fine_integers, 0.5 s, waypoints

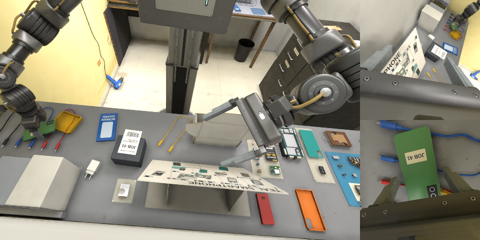R 501 -588 883, 8 -17 -98, -89 -46 0, 92. L 616 143 1244, 28 -77 -57, -92 -39 7, 110. Base. Camera 807 55 1584, -55 -1 -83, -13 99 7
50145,-58841,88299,25884,-15753,2454,9172,61624,14251,124380,20033,-12809,9870,11000,0,0,0

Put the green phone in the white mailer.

50133,-58878,88329,25868,-15766,2524,8415,61611,14216,124371,20032,-12809,9872,11000,2,0,3
